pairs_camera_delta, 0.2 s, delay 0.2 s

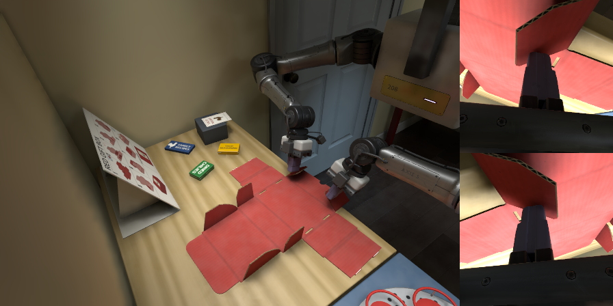R 217 50 938, -5 96 27, 53 25 -81, 0. L 311 123 828, -32 74 58, 58 64 -50, 0. Base. Camera 694, -10 -78 -62

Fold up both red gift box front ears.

R: position x=+12 y=+26 z=+2 rotation rx=+6.4 ry=-3.2 rz=+3.2 grip=+1 | L: position x=-8 y=+10 z=+26 rotation rx=-6.7 ry=+3.4 rz=-3.3 grip=+1 | base forward=+0 left=+0 turn_left=+0.0
